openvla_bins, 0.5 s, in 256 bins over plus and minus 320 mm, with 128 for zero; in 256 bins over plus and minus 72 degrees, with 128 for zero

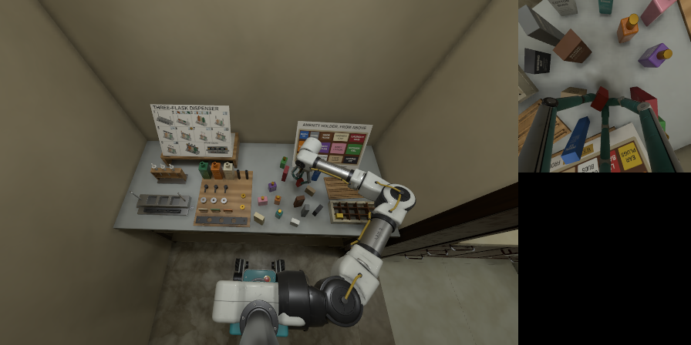R 230 37 1124, 1 50 87, -46 -77 44, 14, tips 0 -26 200, 5 4 200, -5 4 200. Base. Camera 1098, 0 -50 -87

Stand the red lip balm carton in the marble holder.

172 151 98 125 137 151 0 128 128 128 128 128 128 128 128 128 128 128 128
